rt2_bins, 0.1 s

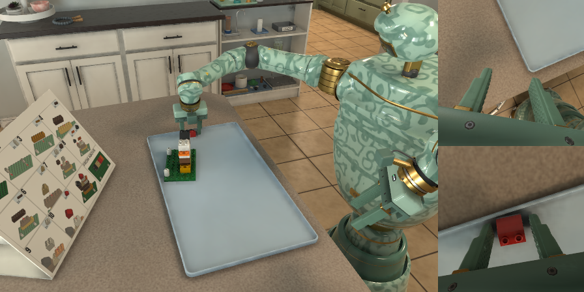R 488 -490 20, -7 -21 -98, -96 28 1, 48. L 427 195 187, 40 -41 -82, -71 -71 0, 50. Base. Camera 923 513 707, -40 -72 -57, -88 48 0

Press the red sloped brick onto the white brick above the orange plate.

0 128 128 128 128 128 128 144 128 128 128 128 128 128 139 128 128 128
